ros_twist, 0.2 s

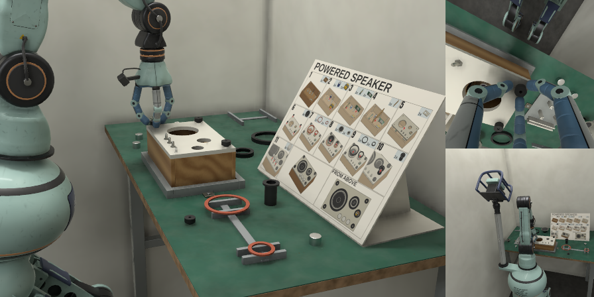R 264 48 112, 0 1 -100, 8 100 1, 27, tips 0 -21 147, 19 11 146, -19 11 147. Base. Camera -30 -1246 481, 33 89 -32, 94 -34 0

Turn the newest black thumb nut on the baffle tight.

twist: {linear: {x: -0.004, y: 0.001, z: 0.001}, angular: {x: 0.00, y: 0.02, z: 2.22}}
gripper: {position: 0.027}
thumb: {thumb_x: 0.000, thumb_y: 0.000, thumb_z: 0.000}
index: {index_x: 0.000, index_y: 0.000, index_z: 0.000}
middle: {middle_x: 0.000, middle_y: 0.000, middle_z: 0.000}
cmd_vel: {linear: {x: 0.000, y: 0.000}, angular: {z: 0.00}}
